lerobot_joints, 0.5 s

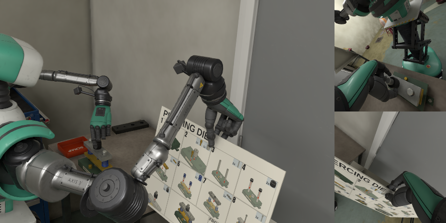R joints 112 75 -63 90 87 -106 12, 444 -439 403, -18 -1 -98, 98 2 -18, 0, tips 16 39 124, 25 50 126, 7 51 124, -10 43 56, -22 42 51. L joints 95 54 -93 98 125 -83 -88, 416 163 130, 0 0 -100, 62 79 0, 26, tips 16 -19 124, 15 -75 125, 6 -43 74, -10 -40 66, -21 -39 59. Torso joints 257. Base. Camera -213 -1112 907, 55 73 -42, 81 -58 4
{"right_j1.pos": 111.7, "right_j2.pos": 75.4, "right_j3.pos": -63.3, "right_j4.pos": 89.7, "right_j5.pos": 87.2, "right_j6.pos": -105.9, "right_j7.pos": 12.0, "right_grip.pos": 0, "right_thumb_x.pos": 16.2, "right_thumb_y.pos": 39.0, "right_thumb_z.pos": 124.0, "right_index_x.pos": 24.8, "right_index_y.pos": 50.1, "right_index_z.pos": 125.6, "right_middle_x.pos": 7.3, "right_middle_y.pos": 51.4, "right_middle_z.pos": 124.5, "right_ring_x.pos": -10.2, "right_ring_y.pos": 42.8, "right_ring_z.pos": 56.1, "right_little_x.pos": -21.9, "right_little_y.pos": 41.8, "right_little_z.pos": 50.7, "left_j1.pos": 95.0, "left_j2.pos": 54.5, "left_j3.pos": -93.2, "left_j4.pos": 98.3, "left_j5.pos": 125.5, "left_j6.pos": -83.3, "left_j7.pos": -87.8, "left_grip.pos": 27, "left_thumb_x.pos": 15.6, "left_thumb_y.pos": -18.7, "left_thumb_z.pos": 124.4, "left_index_x.pos": 15.2, "left_index_y.pos": -75.2, "left_index_z.pos": 125.3, "left_middle_x.pos": 6.2, "left_middle_y.pos": -43.3, "left_middle_z.pos": 73.9, "left_ring_x.pos": -10.2, "left_ring_y.pos": -40.4, "left_ring_z.pos": 65.8, "left_little_x.pos": -21.2, "left_little_y.pos": -39.2, "left_little_z.pos": 59.4, "t1.pos": 257.0, "forward.pos": 0.0, "left.pos": 0.0, "turn_left.pos": 0.0}

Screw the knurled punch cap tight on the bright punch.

{"right_j1.pos": 111.9, "right_j2.pos": 75.2, "right_j3.pos": -63.2, "right_j4.pos": 89.6, "right_j5.pos": 87.2, "right_j6.pos": -106.2, "right_j7.pos": 12.1, "right_grip.pos": 0, "right_thumb_x.pos": 24.8, "right_thumb_y.pos": 75.1, "right_thumb_z.pos": 104.0, "right_index_x.pos": 16.9, "right_index_y.pos": 29.1, "right_index_z.pos": 114.6, "right_middle_x.pos": 4.5, "right_middle_y.pos": 37.3, "right_middle_z.pos": 115.8, "right_ring_x.pos": -10.6, "right_ring_y.pos": 42.3, "right_ring_z.pos": 55.9, "right_little_x.pos": -21.3, "right_little_y.pos": 41.0, "right_little_z.pos": 51.4, "left_j1.pos": 94.8, "left_j2.pos": 52.9, "left_j3.pos": -92.9, "left_j4.pos": 96.3, "left_j5.pos": 125.5, "left_j6.pos": -85.8, "left_j7.pos": -90.9, "left_grip.pos": 16, "left_thumb_x.pos": 14.7, "left_thumb_y.pos": -26.3, "left_thumb_z.pos": 124.4, "left_index_x.pos": 14.3, "left_index_y.pos": -68.5, "left_index_z.pos": 125.3, "left_middle_x.pos": 6.2, "left_middle_y.pos": -43.7, "left_middle_z.pos": 73.5, "left_ring_x.pos": -10.3, "left_ring_y.pos": -40.0, "left_ring_z.pos": 65.5, "left_little_x.pos": -20.9, "left_little_y.pos": -38.6, "left_little_z.pos": 59.6, "t1.pos": 257.1, "forward.pos": 0.1, "left.pos": 0.1, "turn_left.pos": 0.0}
